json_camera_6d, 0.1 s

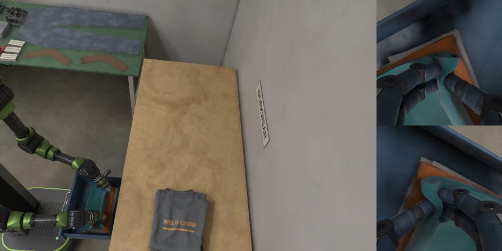R -516 571 1617, 1 57 82, -86 42 -29, 2, tips 0 -13 144, 12 6 146, -12 6 145. L -511 397 1736, 1 56 83, 84 45 -31, 1, tips 0 12 145, 12 -6 145, -12 -6 146. Base. Camera 2432, 10 -56 -82
{"right": {"position": [-0.516, 0.571, 1.617], "rotation": [0.512, 0.707, -0.489, -0.859, 0.425, -0.286], "gripper": 0.002, "thumb": [0.000, -0.013, 0.144], "index": [0.012, 0.006, 0.146], "middle": [-0.012, 0.006, 0.145]}, "left": {"position": [-0.511, 0.397, 1.736], "rotation": [0.549, -0.692, 0.469, 0.836, 0.450, -0.314], "gripper": 0.001, "thumb": [0.000, 0.012, 0.145], "index": [0.012, -0.006, 0.145], "middle": [-0.012, -0.006, 0.146]}, "base": [0.000, 0.000, 0.000]}

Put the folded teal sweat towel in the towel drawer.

{"right": {"position": [-0.511, 0.571, 1.616], "rotation": [0.511, 0.707, -0.489, -0.860, 0.424, -0.285], "gripper": 0.027, "thumb": [0.000, -0.028, 0.145], "index": [0.012, 0.026, 0.147], "middle": [-0.012, 0.026, 0.146]}, "left": {"position": [-0.507, 0.396, 1.735], "rotation": [0.549, -0.692, 0.469, 0.836, 0.450, -0.314], "gripper": 0.026, "thumb": [0.000, 0.027, 0.145], "index": [0.012, -0.026, 0.146], "middle": [-0.012, -0.027, 0.146]}, "base": [0.000, 0.000, 0.000]}
